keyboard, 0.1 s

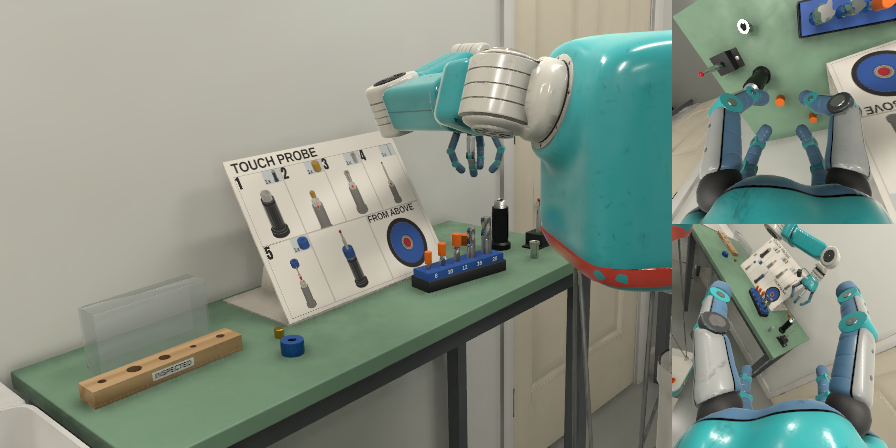R 724 184 1375, -98 17 10, 13 14 98, 126, tips 0 -73 123, 72 0 123, 0 72 123, -72 0 123. L 269 308 1539, 5 100 2, -36 4 -93, 47, tips 0 30 124, 30 0 123, 0 -30 123, -30 0 123. Base. Camera 493, -1 26 97, 100 6 0

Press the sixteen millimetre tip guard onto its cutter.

L> a5 f8 w7 i1 z2
